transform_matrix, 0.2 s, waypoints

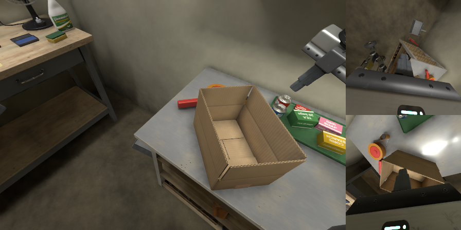R 387 -353 1093, 22 13 -97, -84 -48 -26, 0. L 388 352 1092, 22 -13 -97, 84 -48 26, 0. Base. Head -6 50. Camera 117 -9 1343, 64 -7 -77, -11 -99 0
right matrix: 0.497 -0.838 0.224 0.387 -0.868 -0.480 0.128 -0.353 0.001 -0.258 -0.966 1.093; gripper: 0.000
left matrix: 0.500 0.837 0.223 0.388 0.866 -0.483 -0.128 0.352 0.001 0.257 -0.966 1.092; gripper: 0.000
base: 0.000 0.000 0.000
head: -0.110 0.873

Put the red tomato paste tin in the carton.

right matrix: 0.501 -0.835 0.226 0.387 -0.865 -0.484 0.130 -0.353 0.001 -0.261 -0.965 1.093
left matrix: 0.507 0.832 0.225 0.388 0.862 -0.490 -0.127 0.351 0.005 0.258 -0.966 1.092
base: 0.006 0.000 0.003
head: -0.107 0.872
